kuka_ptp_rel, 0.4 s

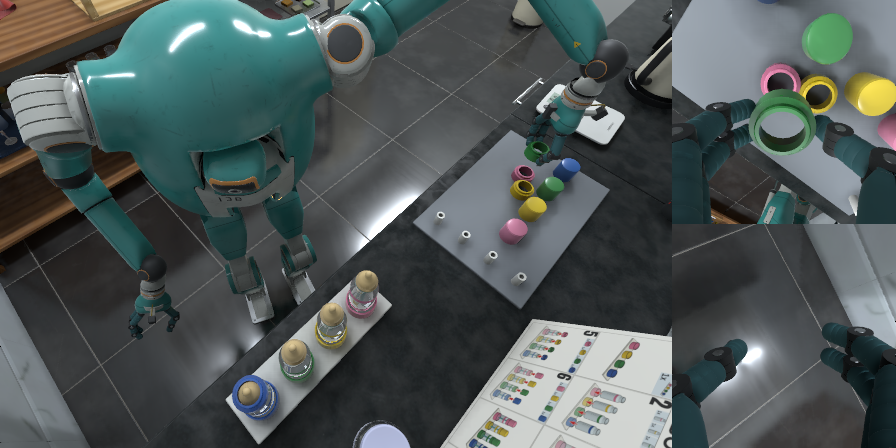R joints -18 24 -21 92 149 45 -36, 148 -386 465, 35 -37 -86, -15 -93 34, 61, tips 0 -39 145, 12 39 146, -12 39 146. L joints 72 125 -88 92 -62 63 -51, 276 664 916, 1 1 -100, 88 -48 0, 44, tips 0 31 145, 12 -30 146, -12 -30 146. Torso joints 440. Base. Camera 598 -35 1536, -46 23 -86, 41 91 3

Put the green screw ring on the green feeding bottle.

R: GRIP(60.9)
L: PTP_REL {A1 -0.19, A2 1.32, A3 13.39, A4 18.90, A5 -6.77, A6 4.43, A7 41.87}
L: GRIP(29.4)
